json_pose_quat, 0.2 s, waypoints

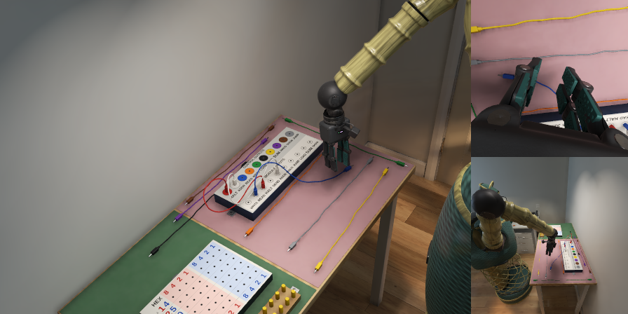R 529 -297 120, -13 11 -99, 58 82 1, 36. Base. Camera 189 974 1270, 37 -67 -65, -90 -42 -9
{"arm": {"position": [0.529, -0.297, 0.120], "rotation": [0.080, -0.302, -0.950, -0.032], "gripper": 0.036}, "base": [0.000, 0.000, 0.000]}

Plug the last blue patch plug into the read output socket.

{"arm": {"position": [0.525, -0.309, 0.107], "rotation": [0.043, -0.501, -0.864, -0.030]}, "base": [0.000, 0.000, -0.001]}
